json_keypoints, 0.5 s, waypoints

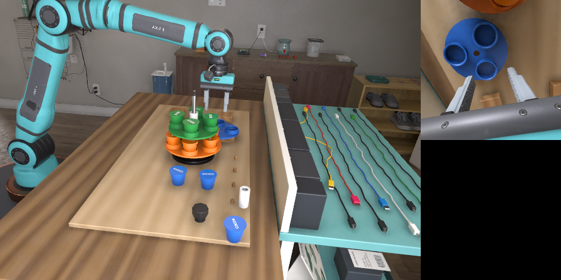R 840 -121 109, 0 0 -100, -99 14 0, 56. Camera 820 -1137 492, 0 89 -45, 100 2 4
{"arm": {"points": [840.3, -121.4, 229.0, 877.7, -126.5, 108.9, 802.1, -116.1, 109.1]}}

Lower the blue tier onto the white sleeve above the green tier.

{"arm": {"points": [851.9, -113.4, 169.3, 890.3, -116.9, 49.4, 814.3, -109.9, 49.1]}}
